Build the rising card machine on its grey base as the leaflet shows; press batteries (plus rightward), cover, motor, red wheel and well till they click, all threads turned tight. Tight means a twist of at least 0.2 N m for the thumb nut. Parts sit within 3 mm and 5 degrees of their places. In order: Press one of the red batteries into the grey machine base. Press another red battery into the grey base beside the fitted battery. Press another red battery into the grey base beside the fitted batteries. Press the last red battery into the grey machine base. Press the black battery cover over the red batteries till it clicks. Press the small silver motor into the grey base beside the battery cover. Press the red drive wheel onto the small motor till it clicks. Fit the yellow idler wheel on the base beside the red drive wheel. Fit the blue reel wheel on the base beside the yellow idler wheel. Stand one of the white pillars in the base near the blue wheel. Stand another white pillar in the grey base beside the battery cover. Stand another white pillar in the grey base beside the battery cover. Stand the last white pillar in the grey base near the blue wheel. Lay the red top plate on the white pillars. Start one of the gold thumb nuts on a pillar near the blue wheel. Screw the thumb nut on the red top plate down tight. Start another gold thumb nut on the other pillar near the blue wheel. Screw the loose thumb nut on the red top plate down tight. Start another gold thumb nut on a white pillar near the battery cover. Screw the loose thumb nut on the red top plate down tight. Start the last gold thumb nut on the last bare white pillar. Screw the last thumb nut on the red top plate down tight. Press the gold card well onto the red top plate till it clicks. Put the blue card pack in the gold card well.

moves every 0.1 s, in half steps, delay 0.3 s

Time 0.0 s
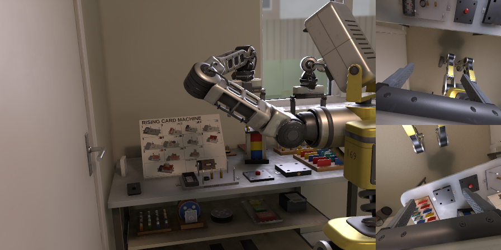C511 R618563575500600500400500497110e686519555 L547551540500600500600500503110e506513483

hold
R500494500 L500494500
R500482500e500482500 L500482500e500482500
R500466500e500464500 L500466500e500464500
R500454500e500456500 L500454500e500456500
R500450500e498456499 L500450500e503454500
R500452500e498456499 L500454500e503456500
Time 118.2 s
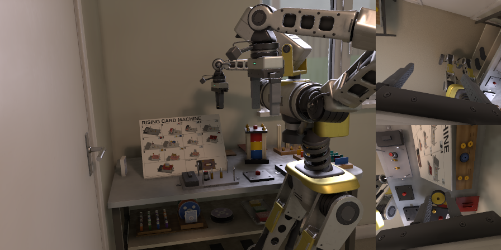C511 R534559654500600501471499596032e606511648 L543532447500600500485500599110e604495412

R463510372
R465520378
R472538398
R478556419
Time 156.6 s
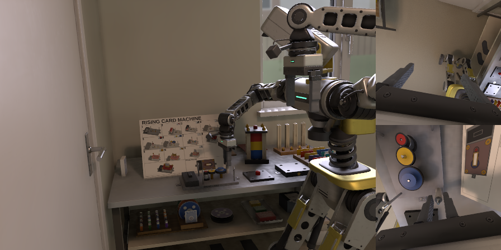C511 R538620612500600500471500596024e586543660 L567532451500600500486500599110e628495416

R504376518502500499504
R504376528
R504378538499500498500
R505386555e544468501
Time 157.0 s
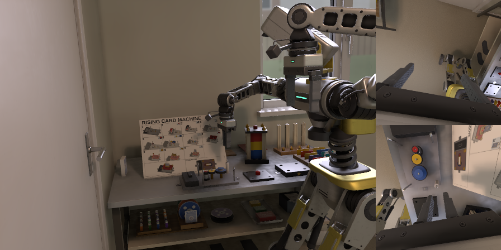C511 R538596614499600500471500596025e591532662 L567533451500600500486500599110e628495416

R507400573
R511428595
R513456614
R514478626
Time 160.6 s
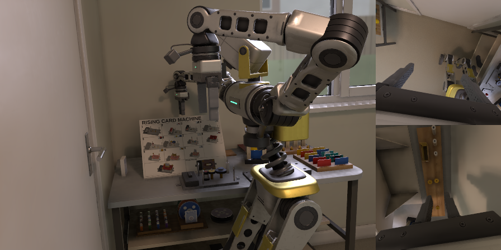C511 R481572700500600500470500595028e538523652 L504533441500600500485500599110e569495407

B554500502
B548500502
B541500502
B533500502
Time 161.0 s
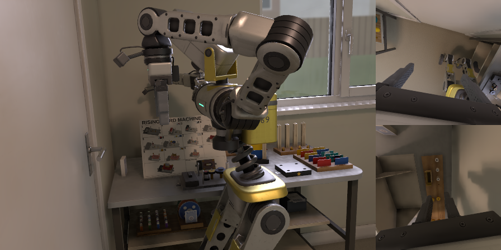C511 R453572695500600500469500595028e510523648 L477533436500600500484500599110e542495403

B525500501
B516500500
B507500500
hold
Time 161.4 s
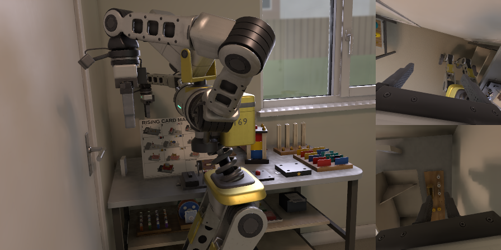C511 R435572692500600500469500595028e490523645 L461533433500600500483500599110e524495400

hold
hold
hold
hold
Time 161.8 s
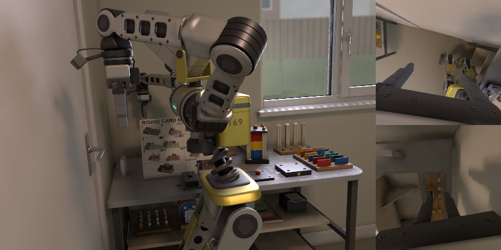C511 R432572691500600500469500595028e486523644 L459532432500600500483500599110e520495399

hold
R506506501
R512518503
R512556503500502500500
R506594501
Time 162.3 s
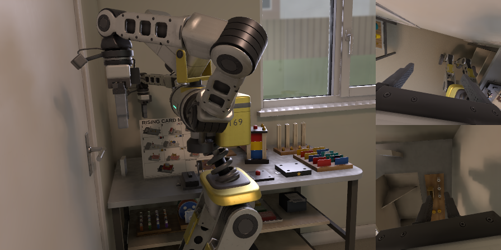C511 R432572691500600500469500595028e486523644 L459532432500600500483500599110e520495399

R503616500500502500500
R501620502
R500614500
R500604500500502500500
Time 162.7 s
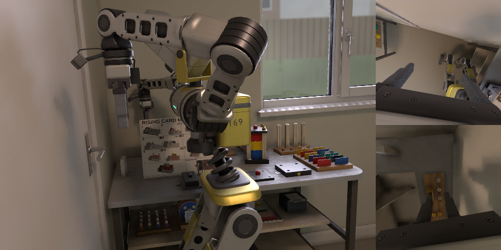C511 R434584692500600500469500595028e488523644 L459532432500600500483500599110e520495399

R500578500
R500550500
R501522502
R500506500
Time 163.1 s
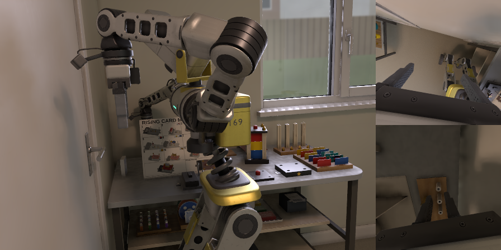C511 R434609692500600499471501596028e483530644 L458532432500600500483500599110e520495399

hold
hold
hold
hold
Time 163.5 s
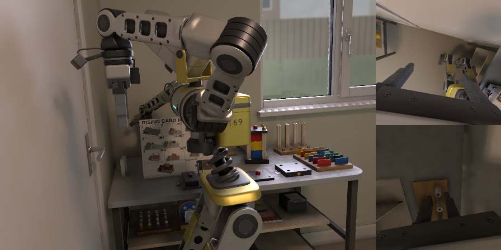C511 R434616692500600499471501596028e480532644 L458532432500600500483500599110e520495399

R503500500
hold
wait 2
R500518500
R499536498
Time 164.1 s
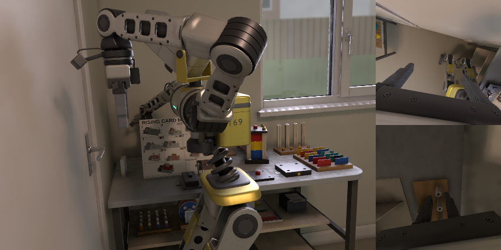C511 R435616692500600500471500596028e480532644 L458532432500600500483500599110e520495399

R499540498
R500534500
R500520500
hold
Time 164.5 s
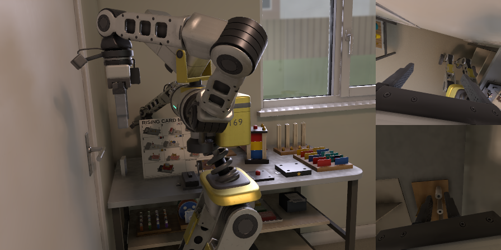C511 R435620692500600499471501596028e479534644 L458532432500600500483500599110e520495399

hold
R500498500501500502472
hold
R501500502
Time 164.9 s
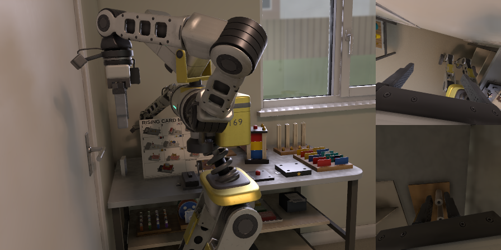C511 R435625692500600499471501596028e477536644 L458532432500600500483500599110e520495399

hold
hold
hold
R500484500
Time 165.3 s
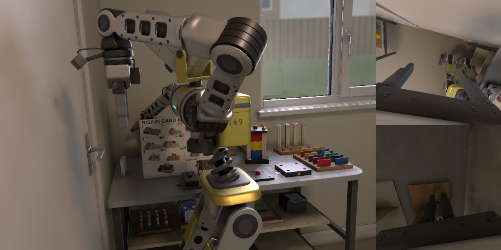C511 R435624692499600500471500596014e477536644 L458532432500600500483500599110e520495399

R500462500
R500436500
R500418500
R500404500
R500394500e533474501
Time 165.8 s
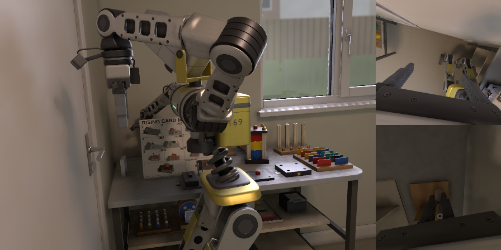C511 R435621692499600500471500596014e479534644 L458532432500600500483500599110e520495399

R500390500499500498500
R500392500
R502400499
R502412499
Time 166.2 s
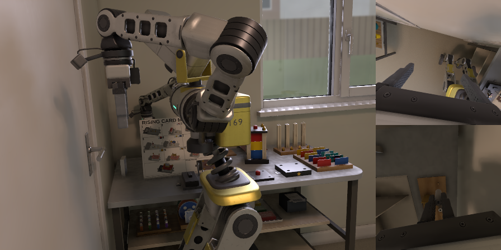C511 R435600692499600500471499596014e486526644 L458533432500600500483500599110e520495399

R500436500
R500460500
R498482501
hold
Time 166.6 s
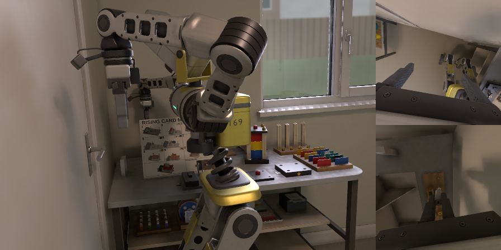C511 R435577692500600500471500596014e489522644 L458532432500600500483500599110e520495399

hold
R499500498
hold
B499500500
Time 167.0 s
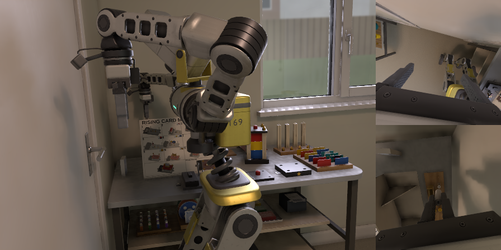C511 R435572692500600500471500596014e488522644 L458532432500600500483500599110e520495399

B493500500
B482500499
B470500498
B459500497
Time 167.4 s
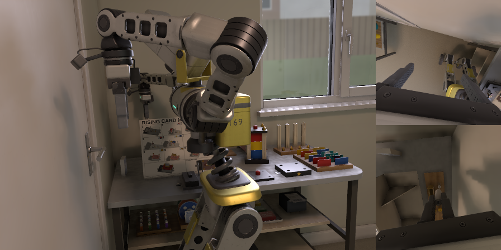C511 R435572692500600500471500596014e488522644 L459533432500600500483500599110e520495399

B450500497
B443500497
B439500497
B437500497
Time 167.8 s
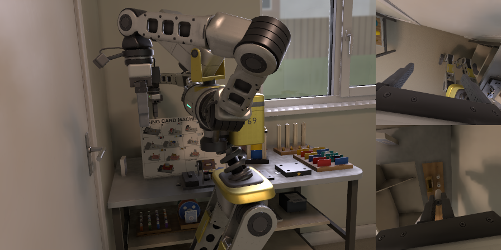C511 R450572695500600500471500596014e501522646 L472533435500600500484500599110e531495401

B438500496
B442501496
B448501497
B456500498
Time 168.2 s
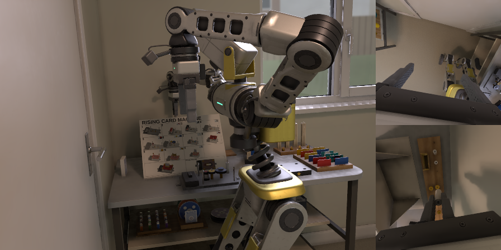C511 R479572700500600500472500596014e528522650 L499532440500600500485500599110e556495405

B465500498
B477500498
B489500499
hold
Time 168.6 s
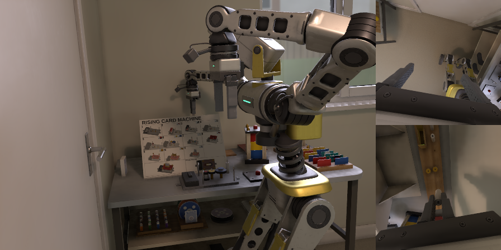C511 R503572704500600500473500596014e553522654 L520532444500600500486500599110e579495409

hold
hold
hold
hold
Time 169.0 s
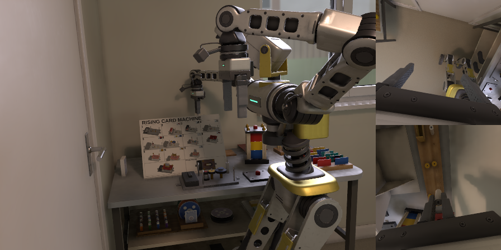C511 R507572704500600500473500596014e560522655 L524533444500600500486500599110e585495409

hold
R498476497
R494450489
R480430465
R462424438
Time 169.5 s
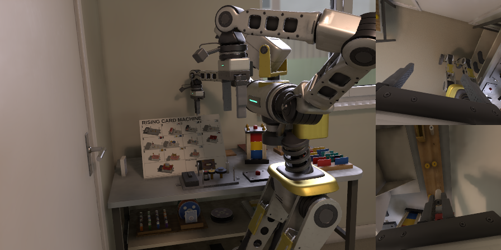C511 R507572704500600500473500596014e559522655 L524532444500600500486500599110e584495409

R448440414e497470492
R443462397e497458490
R446482385e501468492
R451494378
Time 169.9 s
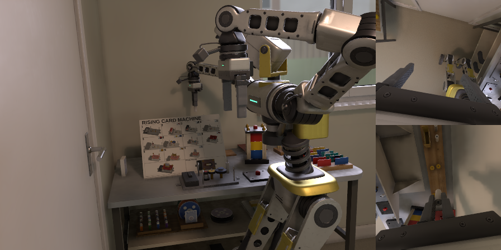C511 R502558697500600500473500596014e559519654 L524532444500600500486500599110e585495409

R461500375498498501500
R475500373
R492500372
R506502371
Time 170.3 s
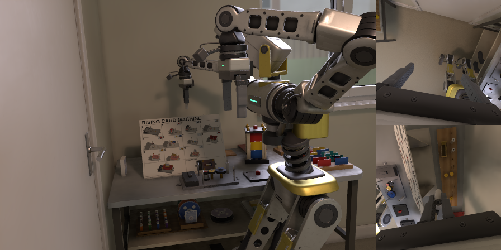C511 R491553672500600501473499596014e559512652 L524532444500600500486500599110e585495409

R522504372
R534512375
R540532385
R541558397
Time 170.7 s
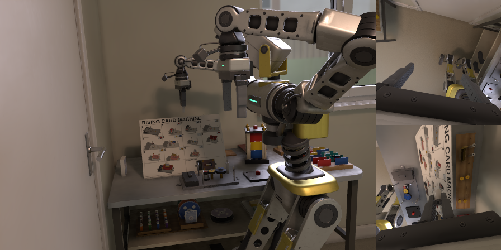C511 R488553645500600501472499596014e559511652 L524533444500600500486500599110e584495409

R538586415497498500500
R531606433
R522618453
R515622468
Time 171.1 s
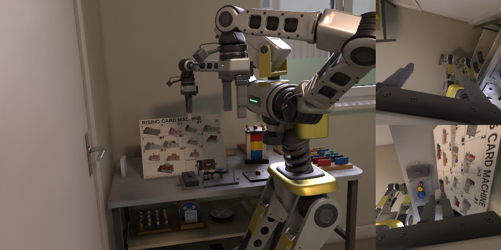C511 R497560620500600501472499596014e561510652 L524532444500600500486500599110e584495409

R510620480
R507610489
R504584495
R502556499
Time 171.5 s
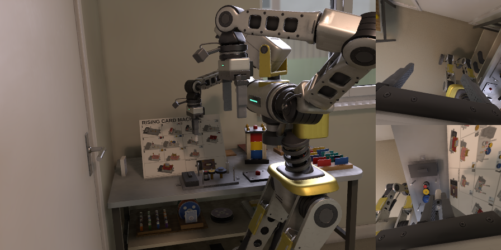C511 R502585609500600501472499596014e556514653 L524532444500600500486500599110e585495409

R500528500
hold
hold
hold
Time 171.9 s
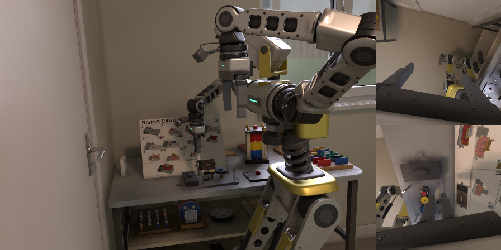C511 R503604607500600500472500596014e550522654 L524532444500600500486500599110e585495409

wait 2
R498500501
hold
R497500500
hold
R500500500
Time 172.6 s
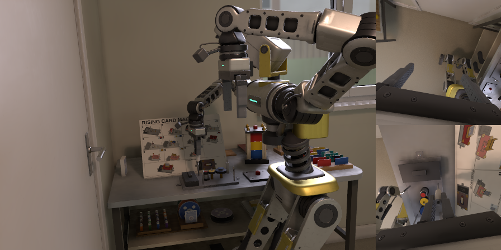C511 R503605607500600500472500596014e550523654 L524532444500600500486500599110e585495409

hold
R502506499
R502514499
R503518500
R501522502
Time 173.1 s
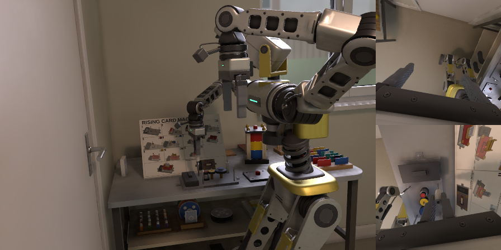C511 R502605607500600500472500596014e550523654 L524532444500600500486500599110e585495409

R500532500
R500544500
R500550500
R500550500
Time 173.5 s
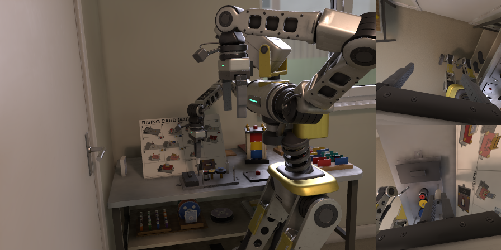C511 R503609607500600500472500596014e549525655 L524532444500600500486500599110e585495409

R500542500
R500534500
R500520500
hold
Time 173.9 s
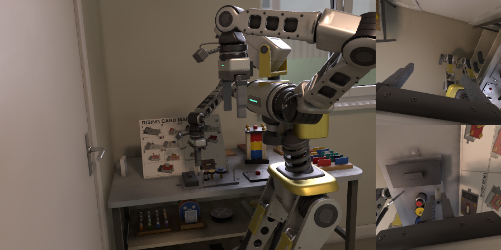C511 R503619607500600500472500596014e546533655 L524532444500600500486500599110e585495409

hold
R500502500500498500510
R500502500500498500509
R500498500500500500500
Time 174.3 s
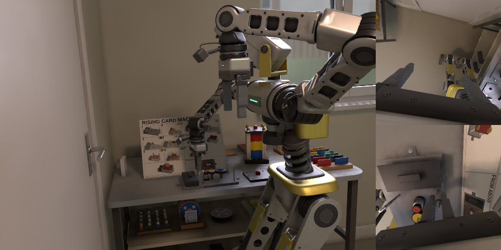C511 R503623607500600500472500596014e546536655 L524532444500600500486500599110e585495409

R500476500
R500448500
R500416503
R499392506
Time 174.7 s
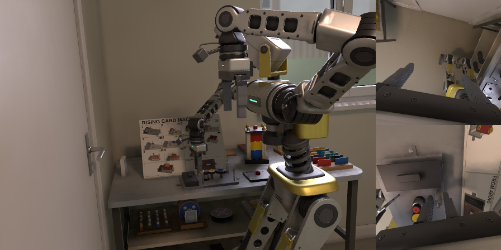C511 R503624607500600500471500596023e546536655 L524533444500600500486500599110e585495409

R501380507
R500376510499500498505
R499376518e553442487
R499378528e557454486
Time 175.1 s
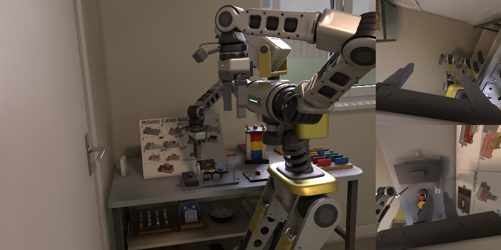C511 R503606608500600500471499596023e550523654 L524532444500600500486500599110e584495409

R500384546500500500500e559462485
R500398566
R501436593
R500472617
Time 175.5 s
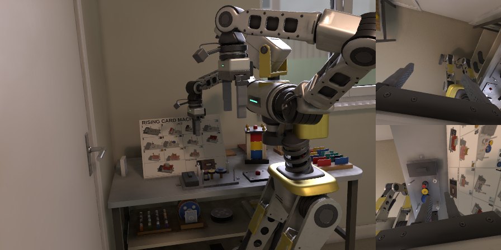C511 R503579612500600500471500596028e561509651 L524533444500600500486500599110e584495409

R498492628
R499498630
R499500630
R499502630
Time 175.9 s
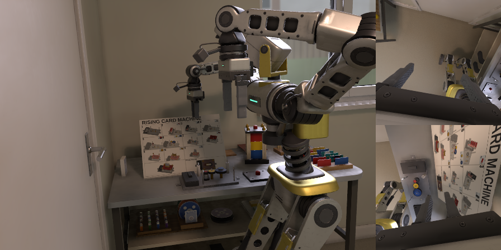C511 R503564631500600500471500596028e573504648 L524533444500600500486500599110e585495409

R499502630
R499502630
R499502630
R499504630
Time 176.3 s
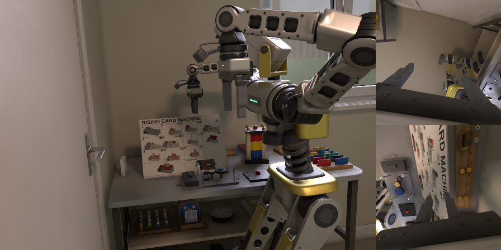C511 R502564659500600499471501596028e574506649 L524532444500600500486500599110e585495409

R499516622
R499528610
R501538573
R503540536
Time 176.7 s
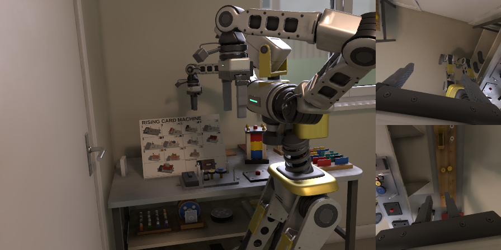C511 R502564687499600499471501596028e566511652 L524532444500600500486500599110e585495409

R501524514
hold
hold
hold
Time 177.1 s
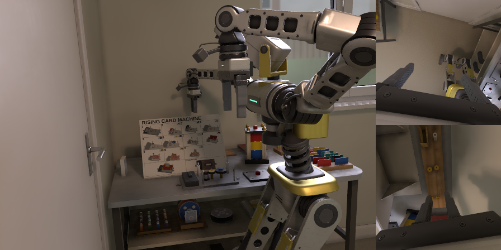C511 R502571703500600499471501596028e556519654 L524532444500600500486500599110e585495409

B501500500
B508500500
B520500501
B534500502
B546500503
